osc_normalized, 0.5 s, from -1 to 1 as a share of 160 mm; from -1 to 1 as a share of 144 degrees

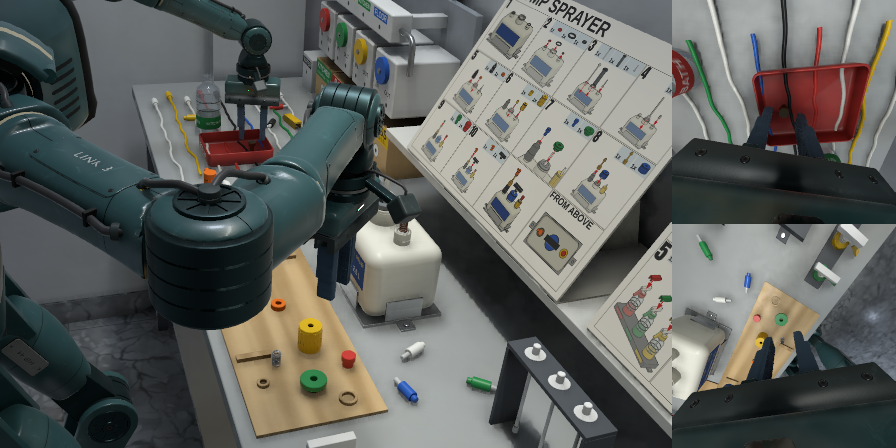R 401 -266 189, 0 0 -100, -74 -67 0, 28. L 504 494 39, 0 0 -100, -95 33 0, 32. Base. Camera 120 -933 689, 33 80 -50, 94 -35 7

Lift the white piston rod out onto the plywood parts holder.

[0.421, 0.582, 0.174, 0.000, 0.000, 0.000, 0.50, -0.078, -0.181, 0.688, -0.022, 0.008, -0.016, 0.26, 0.000, 0.000, 0.000]
